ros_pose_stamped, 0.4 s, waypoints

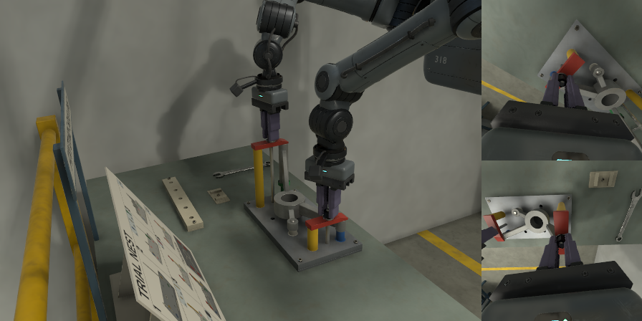R 492 -217 223, 0 0 -100, 15 -99 0, 16. L 467 16 110, 0 0 -100, 46 -89 0, 16. Camera 919 677 587, -32 -86 -40, -92 38 -6
right_pose: {position: {x: 0.4922, y: -0.2171, z: 0.2233}, orientation: {x: -0.997, y: -0.077, z: 0.000, w: 0.000}}
right_gripper: {position: 0.0161}
left_pose: {position: {x: 0.4671, y: 0.0158, z: 0.1105}, orientation: {x: 0.971, y: 0.239, z: -0.002, w: 0.001}}
left_gripper: {position: 0.0161}

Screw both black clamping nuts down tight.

right_pose: {position: {x: 0.4924, y: -0.2171, z: 0.2235}, orientation: {x: -0.947, y: 0.321, z: -0.001, w: 0.000}}
right_gripper: {position: 0.0001}
left_pose: {position: {x: 0.4678, y: 0.0160, z: 0.1109}, orientation: {x: 0.985, y: -0.171, z: -0.001, w: 0.000}}
left_gripper: {position: 0.0001}
